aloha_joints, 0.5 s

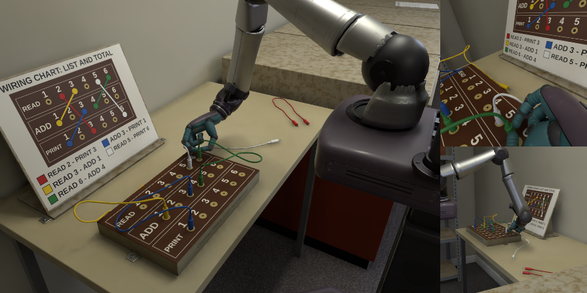R joints 12 70 -12 89 -100 -72 80, 500 36 63, -38 61 -69, 83 56 4, 0, tips 18 36 106, 18 57 108, 7 45 62, -10 43 55, -22 42 51. Torso joints 794. Base. Camera 4 734 612, 44 -73 -52, -85 -52 0
[0.203, 1.214, -0.210, 1.558, -1.742, -1.249, 1.398, 0.00, 0.018, 0.036, 0.106, 0.018, 0.057, 0.108, 0.007, 0.045, 0.062, -0.010, 0.043, 0.055, -0.022, 0.042, 0.051, 0.794, 0.000, 0.000, 0.000]

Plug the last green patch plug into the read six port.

[0.208, 1.236, -0.210, 1.537, -1.741, -1.250, 1.395, 0.00, 0.017, 0.040, 0.107, 0.019, 0.051, 0.108, 0.006, 0.044, 0.074, -0.010, 0.040, 0.066, -0.021, 0.039, 0.060, 0.794, 0.000, 0.000, 0.000]
